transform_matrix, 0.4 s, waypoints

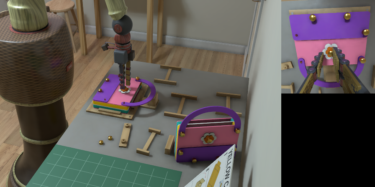R 484 -45 99, 0 0 -100, 1 100 0, 25. Base. Camera 926 -1307 973, -23 79 -57, 96 28 0
matrix: -1.000 0.007 -0.004 0.484 0.007 1.000 0.004 -0.045 0.004 0.004 -1.000 0.099; gripper: 0.025
base: 0.000 0.000 0.000

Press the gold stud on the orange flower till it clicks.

matrix: -1.000 0.007 -0.005 0.483 0.007 1.000 0.003 -0.054 0.005 0.003 -1.000 0.098
